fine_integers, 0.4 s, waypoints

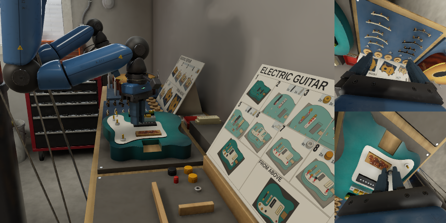R 343 -211 984, -1 1 -100, -82 -58 0, 16. L 352 286 1065, 37 0 -93, 0 100 0, 94. Base. Camera 151 -1037 1260, 32 90 -28, 94 -33 1
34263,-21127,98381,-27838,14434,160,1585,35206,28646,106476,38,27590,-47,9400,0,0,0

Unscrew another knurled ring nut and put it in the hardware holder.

36830,-30621,98343,-21488,22944,-14,783,35217,28625,106477,37,27592,-37,9400,7,17,0
